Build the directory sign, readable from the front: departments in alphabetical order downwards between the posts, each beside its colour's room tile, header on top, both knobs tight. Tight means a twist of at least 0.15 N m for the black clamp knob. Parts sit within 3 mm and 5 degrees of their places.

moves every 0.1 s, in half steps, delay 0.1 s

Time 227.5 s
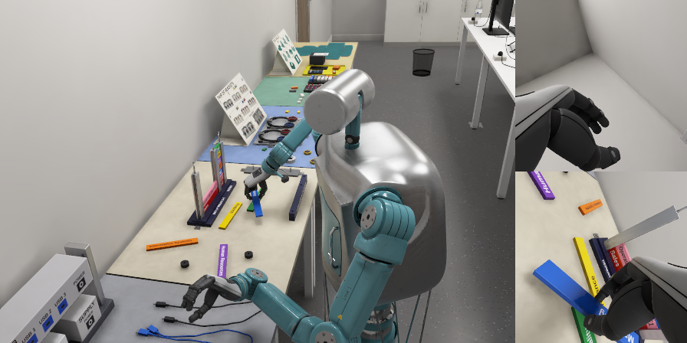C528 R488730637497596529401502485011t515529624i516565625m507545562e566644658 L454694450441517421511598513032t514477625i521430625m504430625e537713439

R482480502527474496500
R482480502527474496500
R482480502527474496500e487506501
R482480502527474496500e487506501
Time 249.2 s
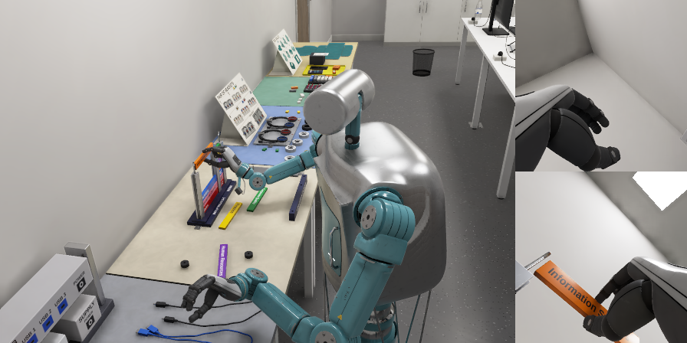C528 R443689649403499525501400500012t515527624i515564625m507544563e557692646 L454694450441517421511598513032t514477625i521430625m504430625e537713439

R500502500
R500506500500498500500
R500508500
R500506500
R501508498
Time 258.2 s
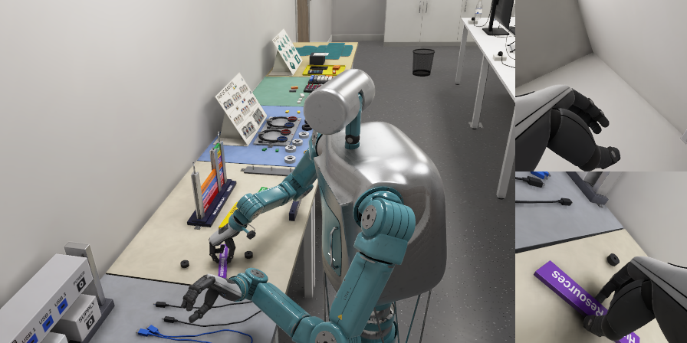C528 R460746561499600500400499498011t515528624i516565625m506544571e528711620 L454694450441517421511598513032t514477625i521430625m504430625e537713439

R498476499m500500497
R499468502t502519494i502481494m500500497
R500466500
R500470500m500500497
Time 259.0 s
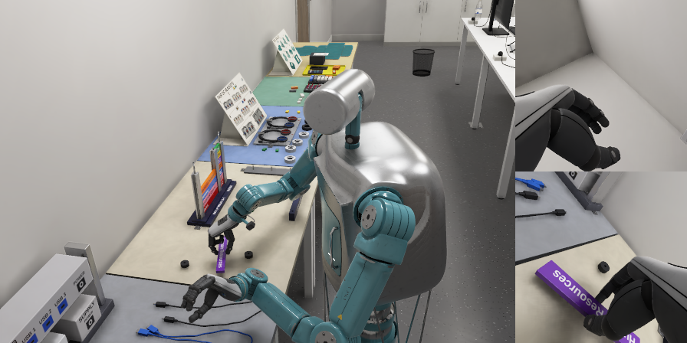C528 R460737561499600500400499498011t515528624i515565625m507544564e526710619 L454694450441517421511598513032t514477625i521430625m504430625e537713439

R496486522503496499500m500501499
R492472546509492499500e490470541
R494464560516484498500
R494464560523478496500
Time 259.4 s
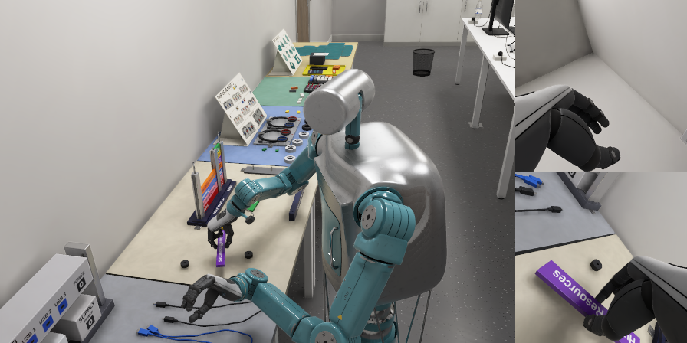C528 R459734567499600504400499494011t515528624i515565625m507545563e525707623 L454694450441517421511598513032t514477625i521430625m504430625e537713439

R493468551527474498500
R494472543527474498500
R496478537527474496500
R497480535527474496500
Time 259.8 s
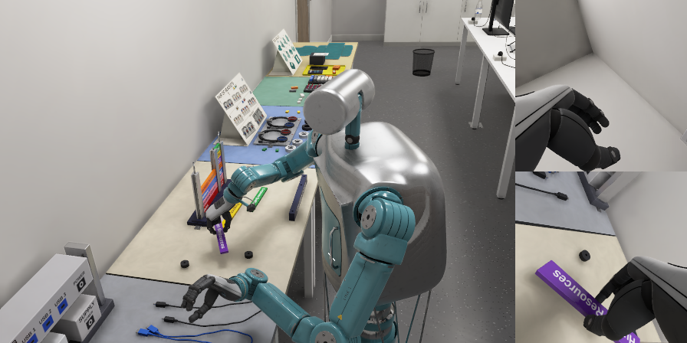C528 R458727579499597523403504476011t515528624i515565625m507545563e521698632 L454694450441517421511598513032t514477625i521430625m504430625e537713439

R496482531527472496500
R497482529527472498500
R497484529527474498500
R498484527527474496500
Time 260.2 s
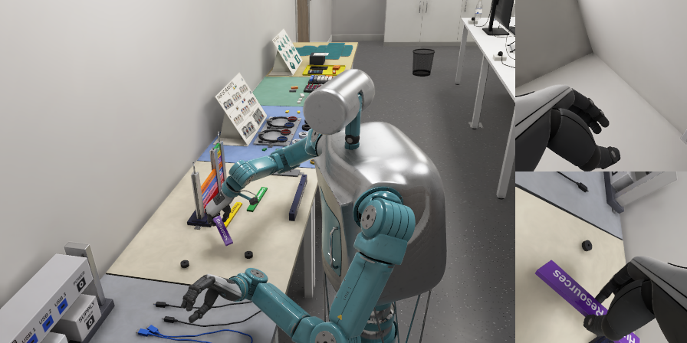C528 R457723586494591541410513458011t515528624i515565625m507545563e519692636 L454694450441517421511598513032t514477625i521430625m504430625e537713439

R499484525526474495500
R499486525525474497500
R497486525527474498500
R499486523527474496500
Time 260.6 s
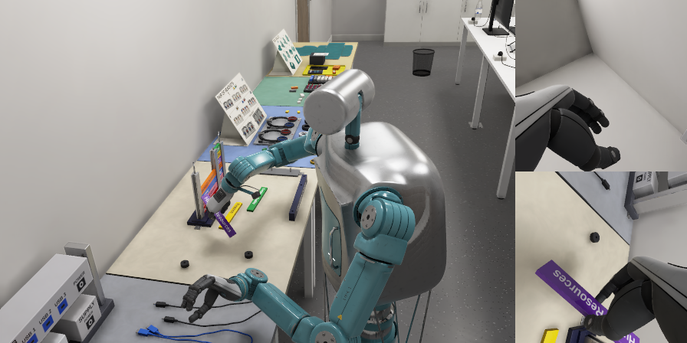C528 R456719592487582556420525445011t515529624i515565625m507545563e517687639 L454694450441517421511598513032t514477625i521430625m504430625e537713439

R499486523527474496500
R499488523527472498500
R499488525527472498500
R500488526527474496500
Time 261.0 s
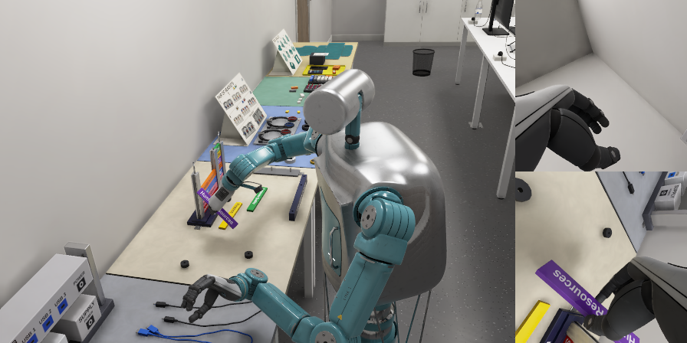C528 R456716598476569568433538437011t515529624i515565625m507545563e517682642 L454694450441517421511598513032t514477625i521430625m504430625e537713439

R499488523526474495500
R499488523525474497500
R500488526527474498500
R500488526527474498500
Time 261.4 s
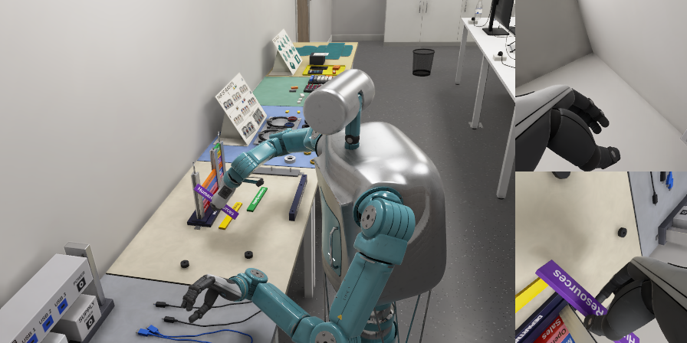C528 R455713603463556574447553434011t515529624i515565625m507545563e518678645 L454694450441517421511598513032t514477625i521430625m504430625e537713439

R500488526527474498500
R500486526527474498500
R500488526527474496500
R499488525527474496500t501519494i504480493
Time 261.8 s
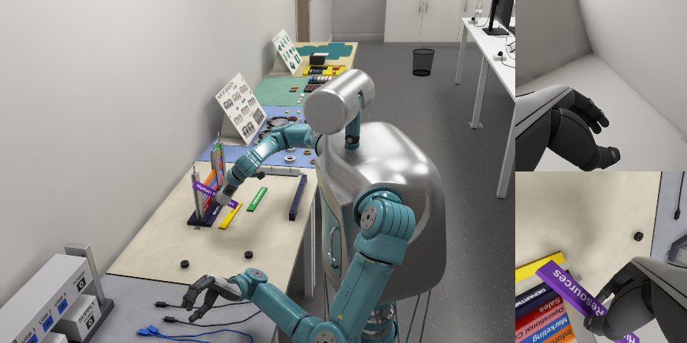C528 R455710609449542576461567437011t515529624i515565625m507545563e521673648 L454694450441517421511598513032t514477625i521430625m504430625e537713439

R498486527527474498500
R500486528527474498500
R502488529527474496500
R501488530527474496500
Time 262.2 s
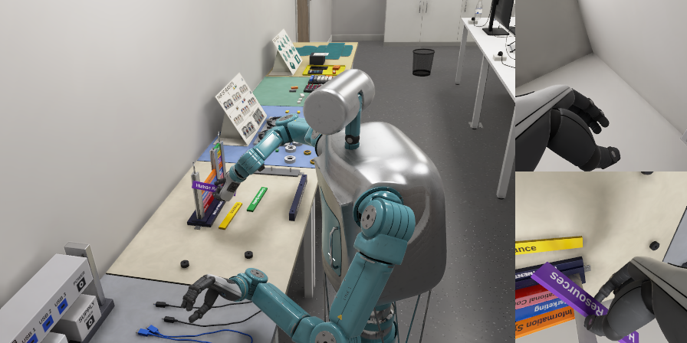C528 R454706615436528571474580445011t514529624i517565625m507545563e525667652 L454694450441517421511598513032t514477625i521430625m504430625e537713439

R499486530525472497500
R499484530525472497500
R500484532527474496500
R499484536527474496500
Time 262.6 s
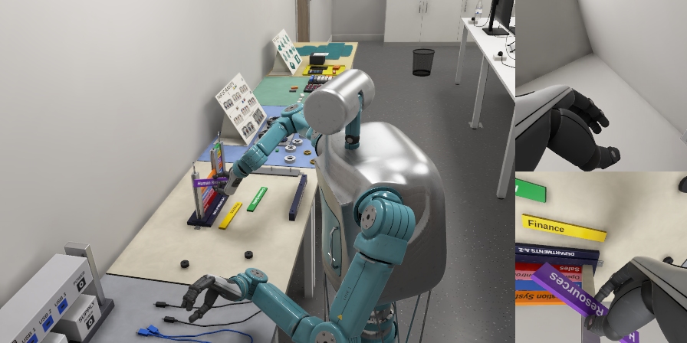C528 R453703621423517561486590458011t514529624i517565625m507545563e531659656 L454694450441517421511598513032t514477625i521430625m504430625e537713439

R498482538527474498500
R498482538527474498500t503519495
R499480540527474498500
R498478544527474496500
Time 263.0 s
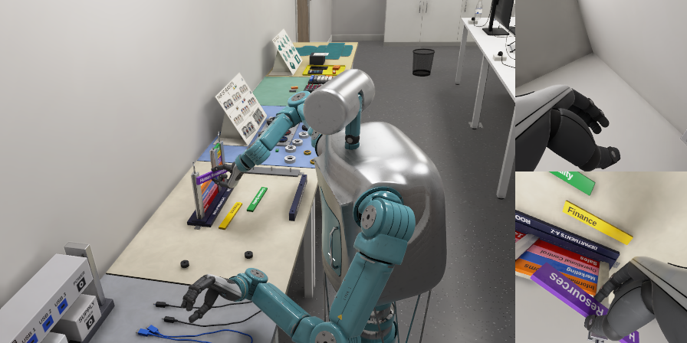C528 R453699628412508548495597475011t514528624i517565625m507545563e537649658 L454694450441517421511598513032t514477625i521430625m504430625e537713439

R497472551527472496500
R494470558525474497500
R492462570522478498500t504519494i501481493
R488460575518482498500e539444489
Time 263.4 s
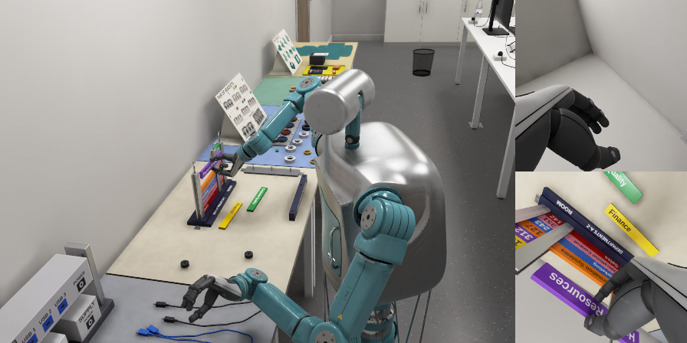C528 R451693639405502531500600494011t514528624i517565625m507545563e546635658 L454694450441517421511598513032t514477625i521430625m504430625e537713439

R479476554e515476495
R470498527503498499500
R468510509
R474508505
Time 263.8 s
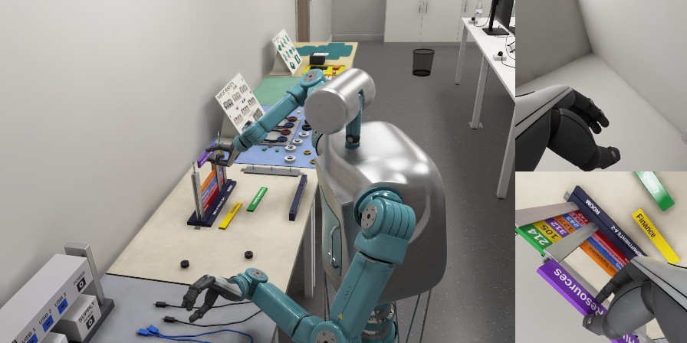C528 R446689648403501525501600500011t516528625i515565625m507545563e549629657 L454694450441517421511598513032t514477625i521430625m504430625e538712439

R488504502
hold
hold
R498502499
R496504499504500500500
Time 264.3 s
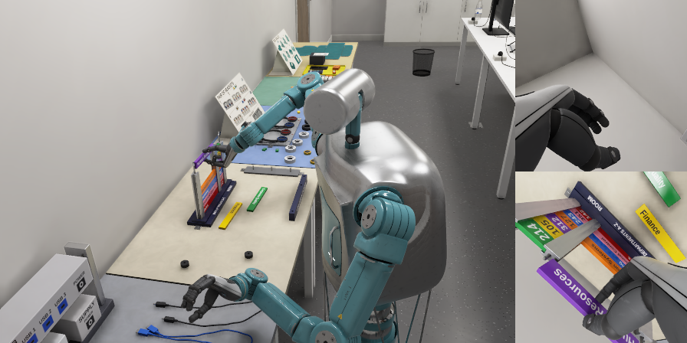C528 R444690649403501525501600500011t516528625i515565625m507545563e547631657 L454694450441517421511598513032t514477625i521430625m504430625e537713439

R496504499507498498500
R498506499507498498500
R498508499t500519494
R499510497
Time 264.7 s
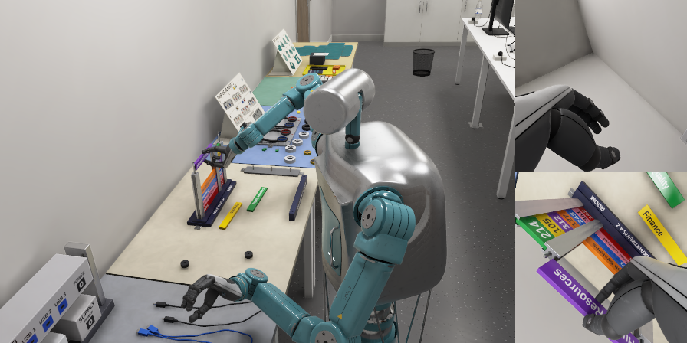C528 R443691649403501524502600504011t516528625i515565625m507545563e546633658 L454694450441517421511598513032t514477625i521430625m504430625e537713439

R500510500
R500510500
R500510500
R500510500
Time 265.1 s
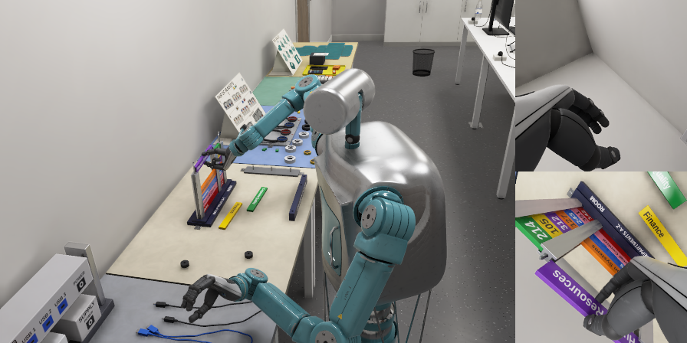C528 R443693648403501524502600504011t515528624i515565625m507545563e545634658 L454694450441517421511598513032t514477625i521430625m504430625e537713439

R500508500
hold
hold
hold
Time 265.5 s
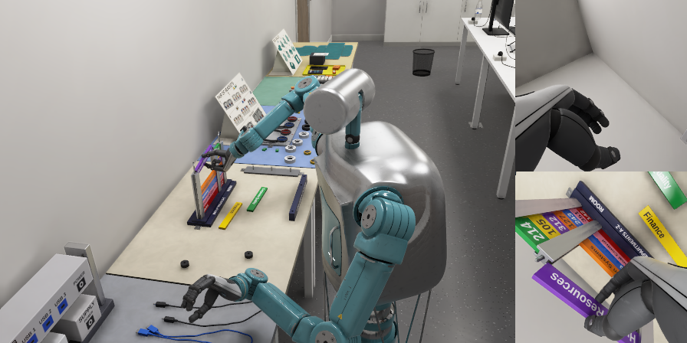C528 R443694648403501524502600504011t513528624i515564625m507545563e544635658 L454694450441517421511598513032t514477625i521430625m504430625e537713439

R500492500t504520494
R500484500
R501480498
R500482500
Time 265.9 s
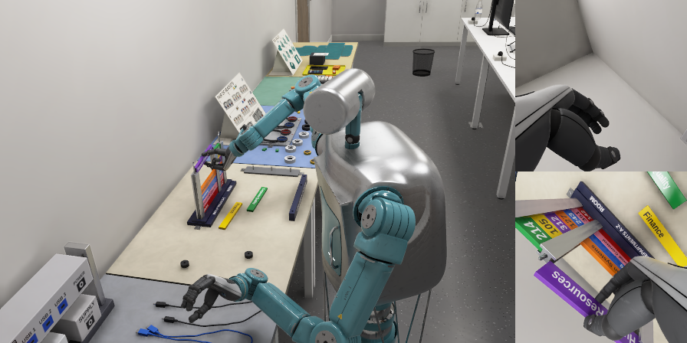C528 R443692648403501524502600504012t515528624i515564625m507545563e545634658 L454694450441517421511598513032t514477625i521430625m504430625e537713439

R500488500
hold
hold
hold
R501500503497502501500
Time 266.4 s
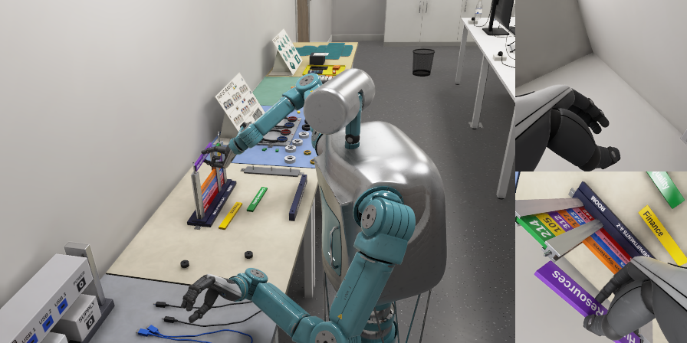C528 R443690648403501524502600504012t515528624i515564625m507545563e546632658 L454694450441517421511598513032t514477625i521430625m504430625e537713439

R504502501493504502500
R504506501493502502500
R502510501496500500500
R500510500
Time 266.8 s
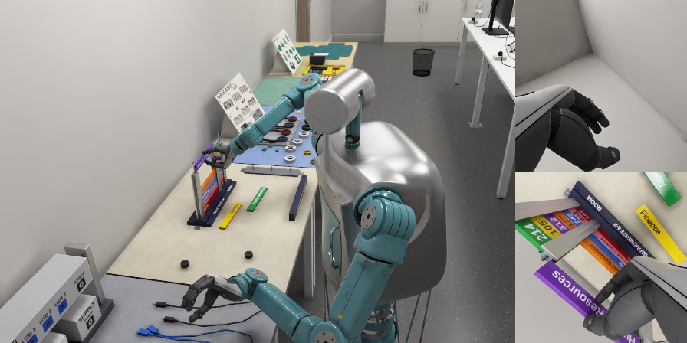C528 R444691649403501526501600500012t515528624i515564625m507545563e546632658 L454694450441517421511598513032t514477625i521430625m504430625e537712439

R498510499
R500510500
R500510500
R500508500
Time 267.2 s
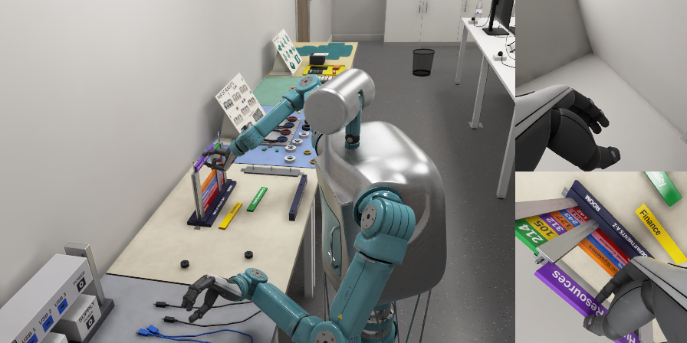C528 R443693649403501526501600500012t515528624i515564625m507545563e545634658 L454694450441517421511598513032t514477625i521430625m504430625e537713439

hold
hold
hold
R500512500
R500526500
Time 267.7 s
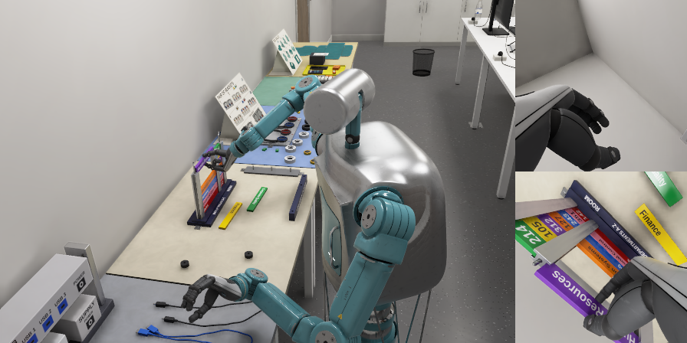C528 R443694649403501526501600500012t515528624i515564625m507545563e545634658 L454694450441517421511598513032t514477625i521430625m504430625e537713439

R500540500
R500546500
R500542500
R500532500
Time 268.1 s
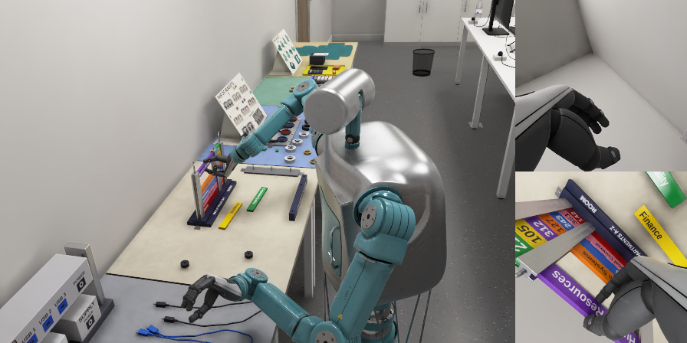C528 R443702649403501526501600500012t515528624i515564625m507545563e543639658 L454694450441517421511598513032t514477625i521430625m504430625e537713439

R500516500
hold
hold
R500502500t501515496i502486496
R500504500t501505499i501495499
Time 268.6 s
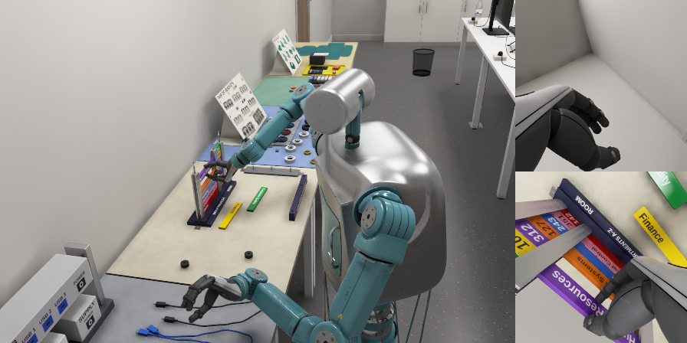C528 R443706649403501526501600500012t515528624i515564625m507545563e542641658 L454694450441517421511598513032t514477625i521430625m504430625e537712439

Rt500499500i500501500
R500502500t500499500i500501500
R503504499t500498500i500501500
R507506498t500498500i500501500
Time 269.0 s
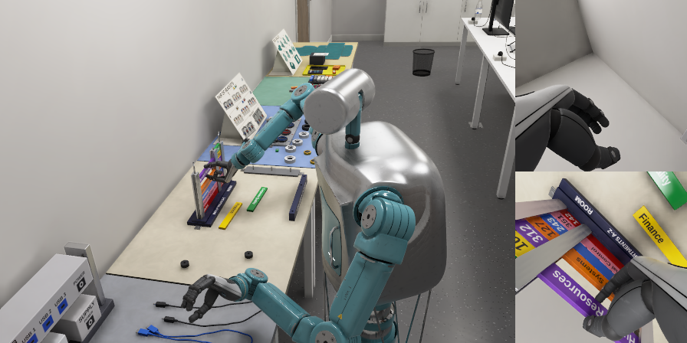C528 R443707649403501526501600500014t515526625i515567625m507545563e542642658 L454694450441517421511598513032t514477625i521430625m504430625e537712439

R510508497t500497500i500502500
R510508497i500502500
R510508497i500502499
R512506498i500500499
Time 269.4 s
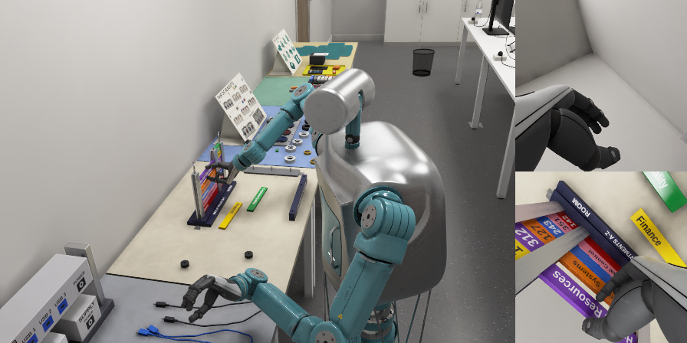C528 R445708648403501526501600500018t515524625i515569626m507545563e542642658 L454694450441517421511598513032t514477625i521430625m504430625e537713439

R528502494
R546498486i500499500m500499503
R558496484m500499507
R555496487i500500501m500498507
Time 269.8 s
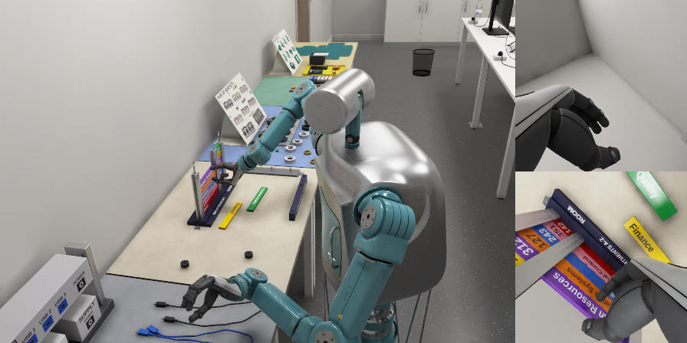C528 R451709647403501525501600500019t515523625i515570625m507545564e544638658 L454694450441517421511598513032t514477625i521430625m504430625e537713439

R533496492m500500506
Rm500500505
Rm500500502
Rm500500502
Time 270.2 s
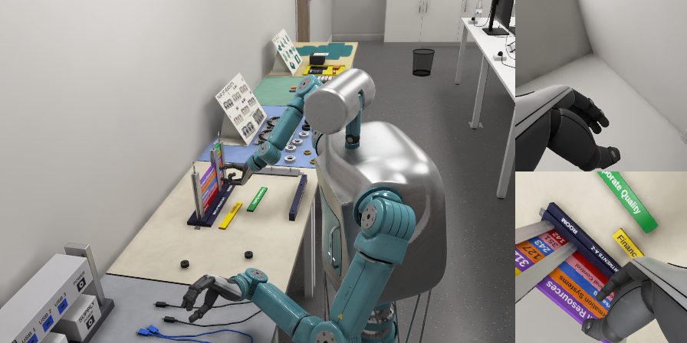C528 R459708645403501526501600500018t515523625i515570626m507543572e547634658 L454694450441517421511598513032t514477625i521430625m504430625e537712439

R502498501t500498500i500502500
R519484501495504502500t500497500i500504500
R537468504489506506500i500503500e540466492
R540462501479510509500e549462491
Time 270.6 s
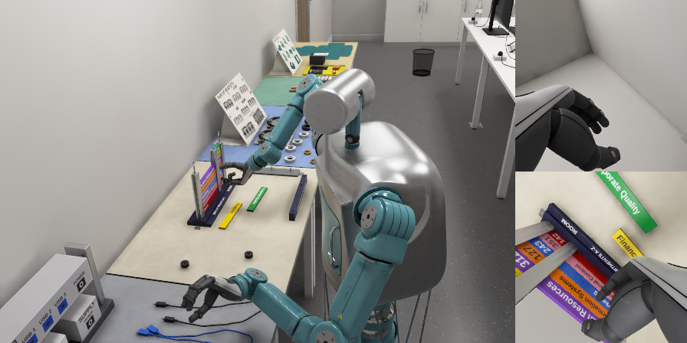C528 R460707645404501527501600499020t515522625i515572626m507543574e548632658 L454694450441517421511598513032t514477625i521430625m504430625e537713439

R530466499471514512500
R520474497467516513500
R514480497467516513500
R510484497468516511500
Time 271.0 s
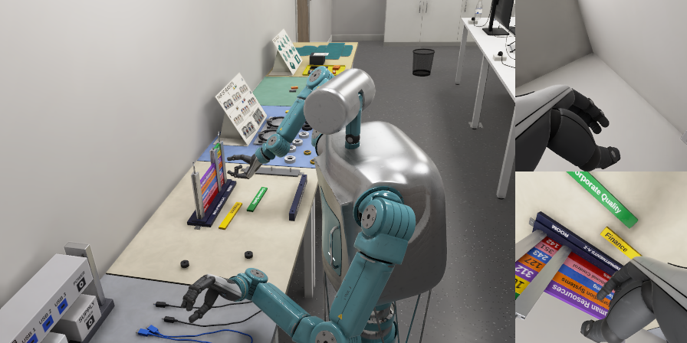C528 R467700645407499536492598480022t515521625i515573626m507543574e557626656 L454694450441517421511598513032t514477625i521430625m504430625e537712439

R508488497468516511500
R505492498468516509500
R504494500467518508500
R503496499467518508500
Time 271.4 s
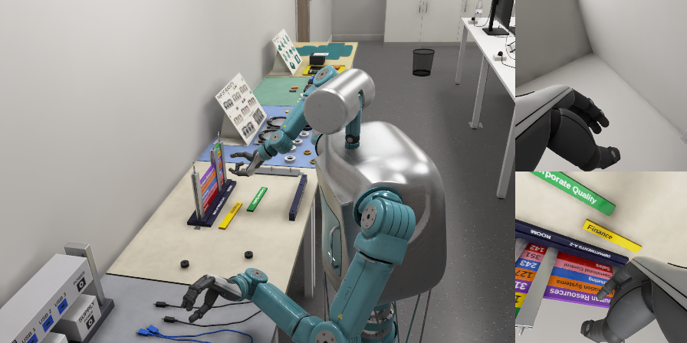C528 R469697645412502547481589459023t515521625i515573626m507543574e563626656 L454694450441517421511598513032t514477625i521430625m504430625e537713439

R503498497467518508500
R503500499467518506500
R503502499468520505500
R503502499468520505500
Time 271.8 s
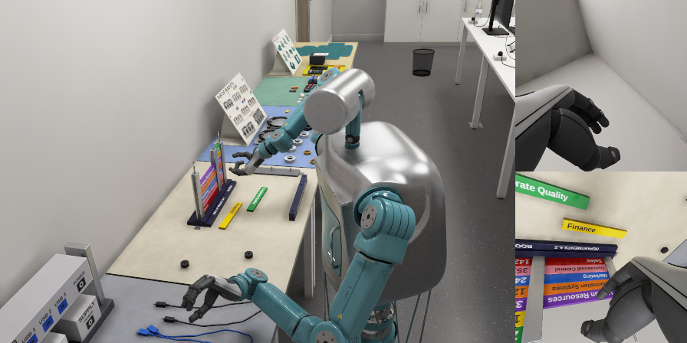C528 R470697645418510557469575442023t515521625i515573626m507543574e566628656 L454694450441517421511598513032t514477625i521430625m504430625e537713439

R503504499467520506500
R503506499468520505500
R501508498468520505500
R501508498468522505500
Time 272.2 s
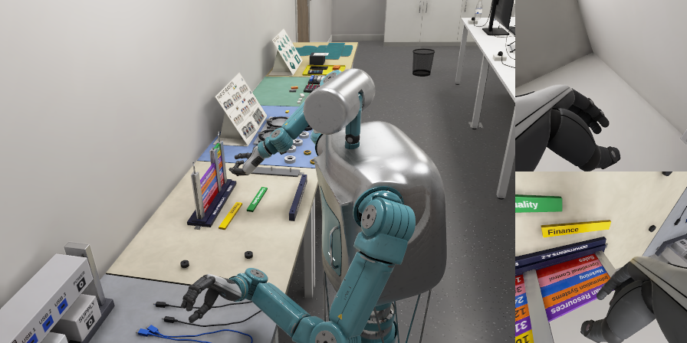C528 R471698645427522565457559431023t515521625i515573626m507543574e568631656 L454694450441517421511598513032t514477625i521430625m504430625e537713439

R501508498469522503500
R501508498469520503500e508518501
R501510498469522503500
R503512499470522501500
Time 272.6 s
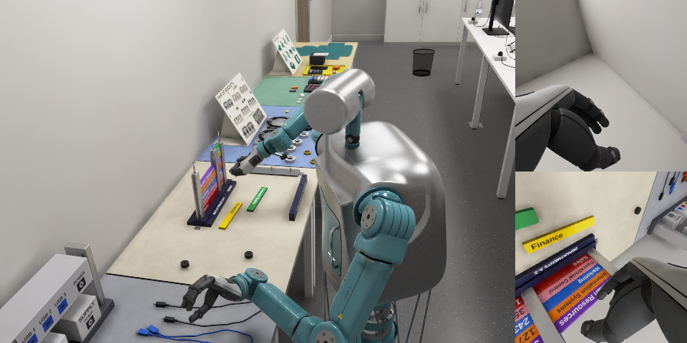C528 R471700645437536569444541427023t515521625i515573626m507543574e569634656 L454694450441517421511598513032t514477625i521430625m504430625e537713439

R501512496470522501500
R501512498470524501500
R501514498470524501500
R501514496470524501500
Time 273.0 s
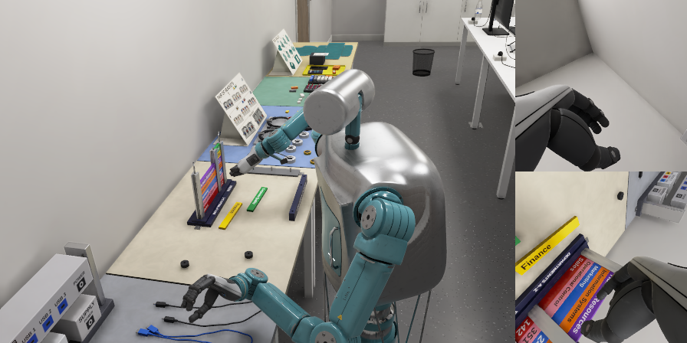C528 R472704644448551568432524431023t515521625i515573626m507543574e569637657 L454694450441517421511598513032t514477625i521430625m504430625e537713439

R501514496471524502500
R501516496471524502500
R500516496470524501500
R500516494470524499500
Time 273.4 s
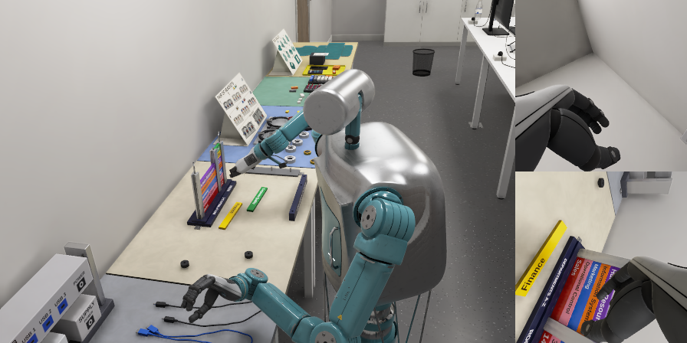C528 R473707644460566564420509441023t515521625i515573626m507543574e568640657 L454694450441517421511598513032t514477625i521430625m504430625e537713439

R500516494472524500500
R498518493472526500500
R498518495473526498500
R498518495473526498500
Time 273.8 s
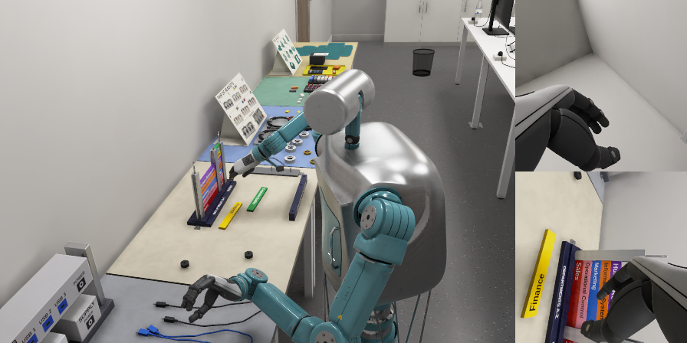C528 R473711642471579555410497456023t515521625i515573626m507543574e566643658 L454694450441517421511598513032t514477625i521430625m504430625e537713439

R498518493472526500500
R498520493473526498500
R497520492473526498500
R495522491473528498500
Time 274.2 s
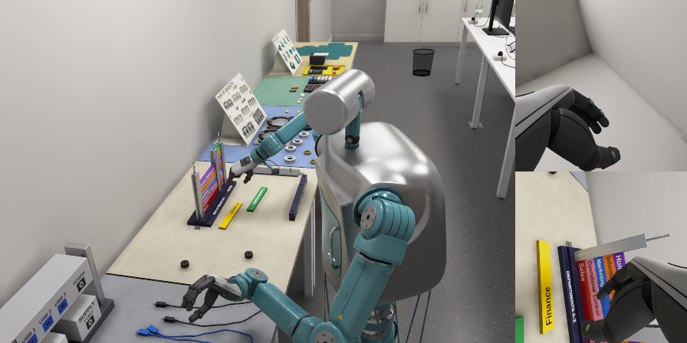C528 R473716640482589542403492475023t515521625i515573626m507543574e564645659 L454694450441517421511598513032t514477625i521430625m504430625e537713439

R495522491473528498500
R493524491473528498500e482520502
R491524490475528497500e480520503
R488526491475528497500e473514502
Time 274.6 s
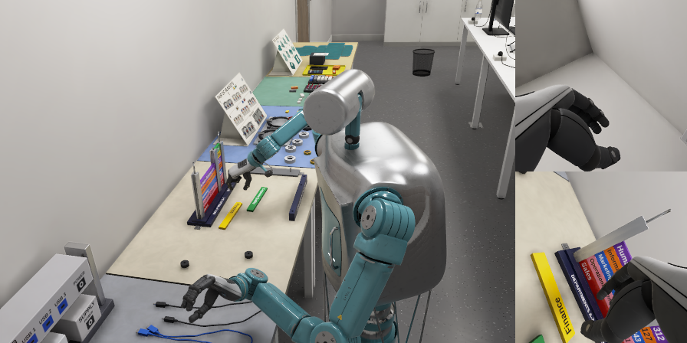C528 R472721638490596526400491498023t515521625i515573626m507543574e560648659 L454694450441518422511598513032t514477625i521430625m504430625e537713439

R487530490475530497500e464504503
R479538487475530497500e454508501
R473544487477528498500
R466546489484522498500
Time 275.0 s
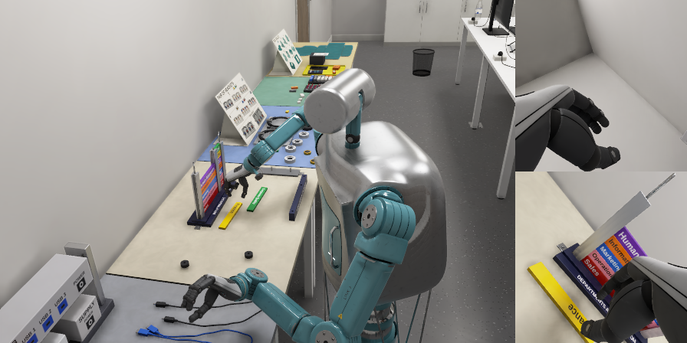C528 R469728635497599509402495521023t515521625i515573626m507543574e552650660 L454694450441517421511598513032t514477625i521430625m504430625e537713439

R465540491490514498500
R479526494494506500500
hold
hold
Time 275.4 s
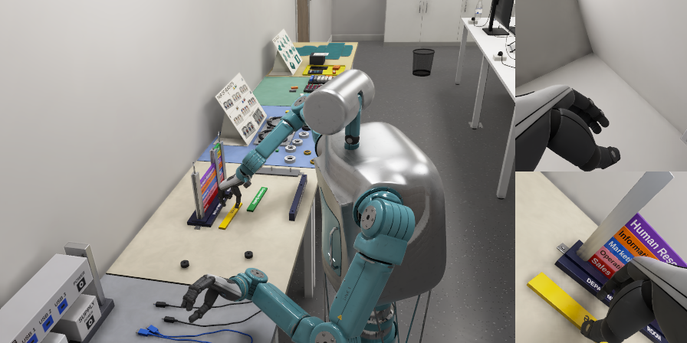C528 R463736632499600500405499532023t515521625i515573626m507543574e541652659 L454694450441518421511598513032t514477625i521430625m504430625e537713439

R500498500
hold
hold
R500510500
R500522500
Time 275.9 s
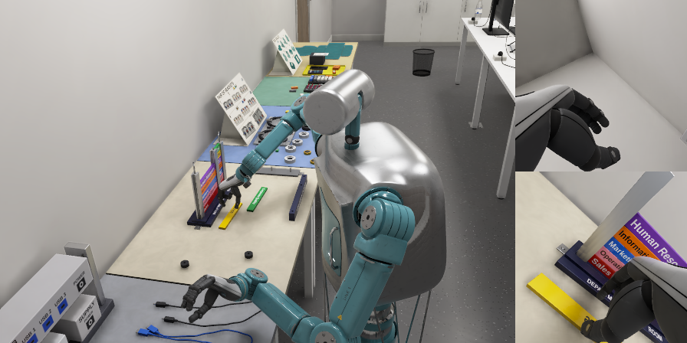C528 R463736632498600500405498532023t515521625i515573626m507543574e541652659 L454694450441517421511598513032t514477625i521430625m504430625e537713439

R500534500501500498500
R500538500
R500534500
R500526500
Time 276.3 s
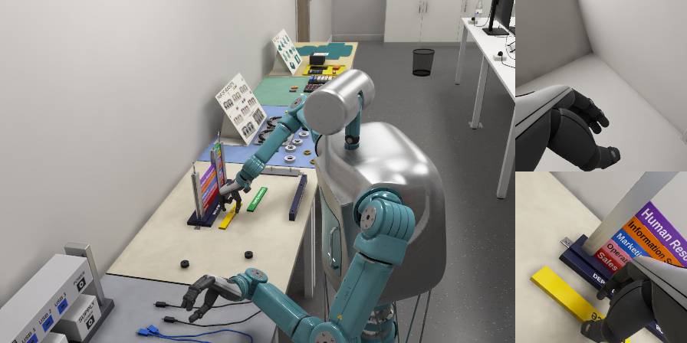C528 R463742632499600500405499532023t515521625i515573626m507543574e537653658 L454694450441517421511598513032t514477625i521430625m504430625e537713439

R501514498
hold
R502502501
Rt501499500
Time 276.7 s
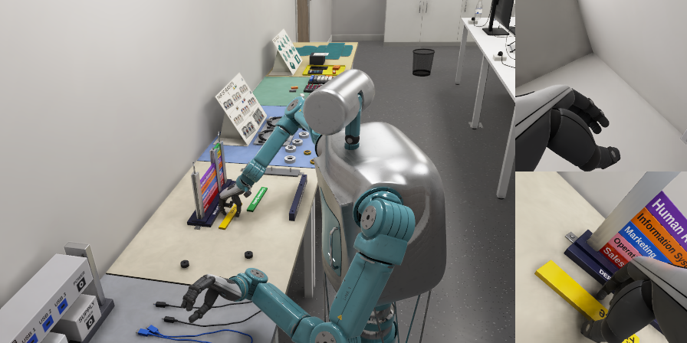C528 R463746632499600500405499532022t515521625i515573626m507543574e535654657 L454694450441517421511598513032t514477625i521430625m504430625e537713439

Rt501504500i500496500
Rt500506500i500494500
Ri500494500
Rt500505500i500494500
Rt500505500i500494500
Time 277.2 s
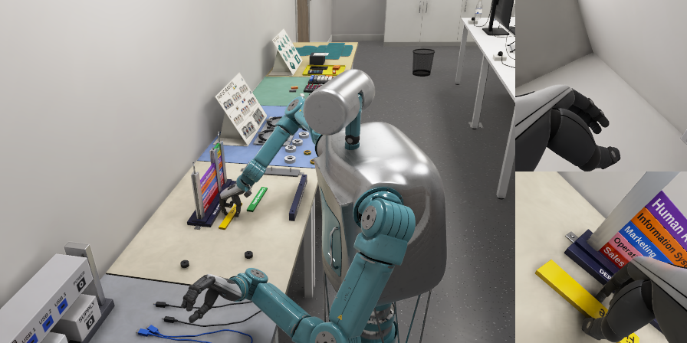C528 R463746632499600500405499532016t515525625i515568626m507543574e535654657 L454694450441517421511598513032t514477625i521430625m504430625e537713439

Rt500506500i500493500
Rt501504499i501495499
Rt501511497i502489496m500500498
Rt502519494i503482493m500500497
